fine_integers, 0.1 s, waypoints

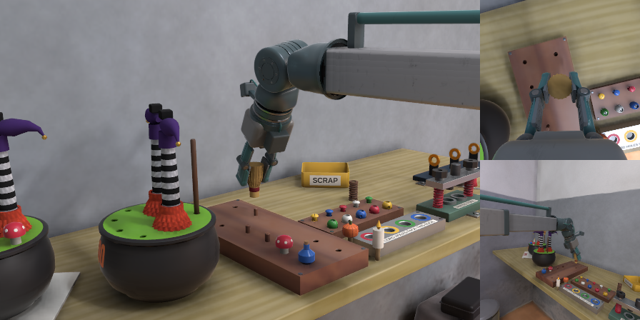R 1050 38 888, 49 -10 -87, -21 -98 0, 30. Camera 315 629 1152, 77 -59 -24, -61 -79 -3
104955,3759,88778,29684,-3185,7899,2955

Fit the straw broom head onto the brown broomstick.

103365,8074,95789,29305,-4483,7811,42
